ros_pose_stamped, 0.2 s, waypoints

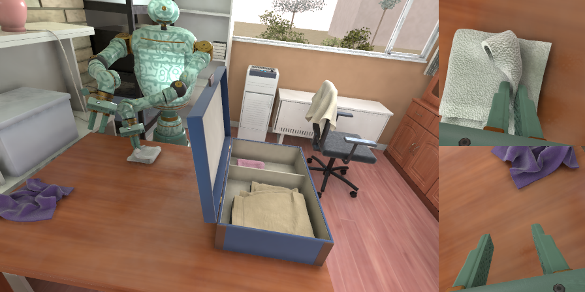R 703 -114 225, 51 -14 -85, -28 -96 -1, 47. L 548 -19 43, 34 31 -89, 2 -95 -32, 8. Base. Camera 1521 429 709, -85 -2 -52, -8 99 9
right_pose: {position: {x: 0.7027, y: -0.1138, z: 0.2245}, orientation: {x: 0.952, y: -0.137, z: 0.272, w: 0.035}}
right_gripper: {position: 0.0465}
left_pose: {position: {x: 0.5482, y: -0.0188, z: 0.0432}, orientation: {x: -0.972, y: 0.016, z: -0.170, w: 0.160}}
left_gripper: {position: 0.0077}
base: {forward: 0.0000, left: 0.0000, turn_left: 0.000}

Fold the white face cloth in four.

right_pose: {position: {x: 0.7028, y: -0.1136, z: 0.2248}, orientation: {x: 0.951, y: -0.140, z: 0.273, w: 0.038}}
left_pose: {position: {x: 0.5489, y: -0.0268, z: 0.0332}, orientation: {x: -0.972, y: 0.017, z: -0.169, w: 0.166}}
left_gripper: {position: 0.0043}
base: {forward: 0.0003, left: 0.0000, turn_left: 0.000}
